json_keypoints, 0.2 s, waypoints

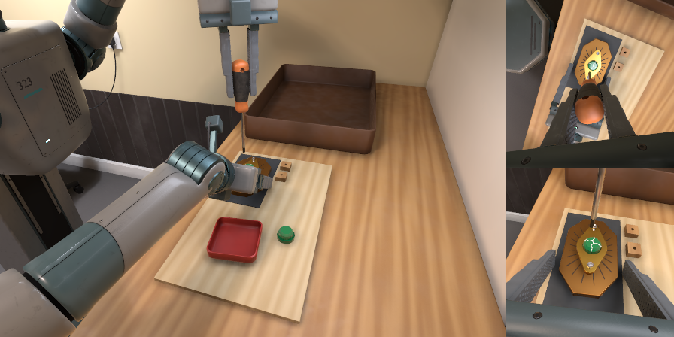R 582 -68 830, 16 76 -63, 98 -20 0, 104. L 582 -49 1035, 0 0 -100, 96 29 0, 33. Base. Camera 674 -622 1256, -10 81 -58, 99 11 -2
{"right": {"points": [563.5, -159.4, 904.9, 522.0, -55.5, 829.5, 643.0, -80.4, 829.7]}, "left": {"points": [581.4, -49.1, 1155.3, 606.7, -41.5, 1035.3, 556.3, -56.9, 1035.3]}, "base": [0.0, 0.0, 0.000]}

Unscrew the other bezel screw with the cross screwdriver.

{"right": {"points": [569.4, -140.5, 949.5, 535.7, -47.0, 864.7, 637.0, -67.9, 864.5]}, "left": {"points": [575.1, 101.0, 1165.3, 584.3, 103.9, 1045.3, 565.2, 98.0, 1045.3]}, "base": [-0.5, -0.8, 0.000]}
